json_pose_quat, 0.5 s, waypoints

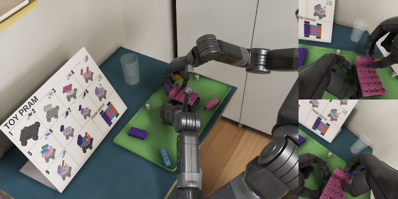R 505 -54 105, 2 5 -100, 100 7 2, 29, tips 15 25 124, 23 69 125, 6 69 125, -10 40 66, -21 39 59. L 474 -2 41, 10 -77 -63, -97 -21 11, 43, tips 15 -18 124, 24 -76 126, 6 -76 125, -10 -40 66, -21 -39 59. Base. Camera -26 767 1034, 44 -54 -71, -82 -57 -8
{"right": {"position": [0.505, -0.054, 0.105], "rotation": [0.011, -0.683, -0.730, -0.024], "gripper": 0.029, "thumb": [0.015, 0.025, 0.124], "index": [0.023, 0.069, 0.125], "middle": [0.006, 0.069, 0.125], "ring": [-0.010, 0.040, 0.066], "little": [-0.021, 0.039, 0.059]}, "left": {"position": [0.474, -0.002, 0.041], "rotation": [0.304, 0.719, -0.548, 0.300], "gripper": 0.043, "thumb": [0.015, -0.018, 0.124], "index": [0.024, -0.076, 0.126], "middle": [0.006, -0.076, 0.125], "ring": [-0.010, -0.040, 0.066], "little": [-0.021, -0.039, 0.059]}, "base": [0.000, 0.000, 0.000]}

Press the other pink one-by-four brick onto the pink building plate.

{"right": {"position": [0.402, -0.100, 0.082], "rotation": [0.049, -0.769, -0.634, -0.064], "index": [0.023, 0.068, 0.125], "little": [-0.021, 0.039, 0.060]}, "left": {"position": [0.473, -0.002, 0.036], "rotation": [0.300, 0.720, -0.550, 0.298], "gripper": 0.044, "thumb": [0.007, -0.016, 0.123], "middle": [0.006, -0.077, 0.125]}}
